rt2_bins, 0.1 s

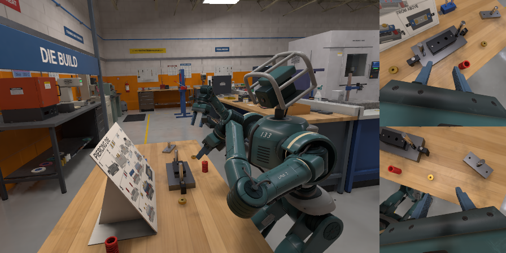R 320 -367 176, 35 20 -91, 52 -86 1, 62. L 369 5 132, 45 -46 -76, -72 -70 -1, 50. Base. Camera 548 807 445, -15 -96 -23, -99 17 -4

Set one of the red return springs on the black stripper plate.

0 128 128 128 128 128 128 112 122 111 123 127 128 119 139 128 128 128
